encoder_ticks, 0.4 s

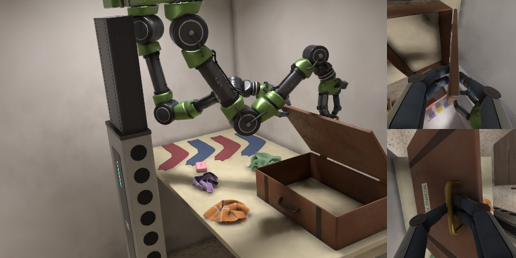R joints 16 22 111 -4 -104 155, 537 -402 368, -23 -26 -94, -97 0 24, 0, tips 0 -5 144, 12 2 144, -12 0 144. L joints -48 3 112 -36 -39 -120, 504 -194 356, 48 -57 -66, 81 0 59, 9, tips 0 16 145, 12 -10 146, -12 -10 146. Torso joints 761. Base. Camera -450 -1434 815, 38 87 -31, 90 -42 -9
2225,2300,3310,1999,866,3817,0,0,-5,144,12,2,144,-12,0,144,1499,2082,3327,1637,1604,688,9,0,16,145,12,-10,146,-12,-10,146,761,0,0,2048

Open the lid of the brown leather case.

2226,2297,3310,1999,872,3816,15,0,-21,145,12,18,146,-12,16,145,1499,2082,3327,1636,1605,688,0,0,4,140,12,-1,143,-12,-1,143,762,0,0,2048
